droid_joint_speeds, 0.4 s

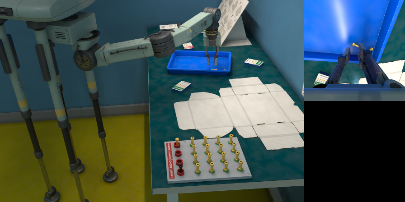R joints -3 102 -90 74 -80 92 -31, 702 395 61, 4 1 -100, 95 30 4, 22. Torso joints 535. Base. Camera 1121 -1182 839, -38 76 -53, 91 41 -7

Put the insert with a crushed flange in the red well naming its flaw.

[0.03, -0.01, 0.03, 0.13, -0.09, -0.01, -1.11, 0.82, 0.000, 0.000, 0.000, 0.000]
